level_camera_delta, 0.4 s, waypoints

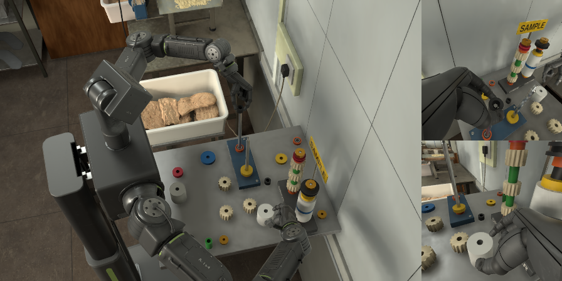R 139 1374 689, -54 77 34, 52 0 85, 27, tips 13 12 104, 13 66 105, 5 37 62, -8 34 55, -18 32 50. L 49 1211 1011, -15 73 -67, -98 -19 2, 9, tips 13 -25 104, 13 -55 105, 5 -38 53, -9 -36 47, -18 -35 43. Base. Camera 1476, -3 81 59, 100 4 0

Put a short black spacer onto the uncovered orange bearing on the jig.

R500500500500500500501t500499500i500500500m500500500r500500500l500500500 L500657500500500500491t501487496i502513496m500500500r500501500l501501501
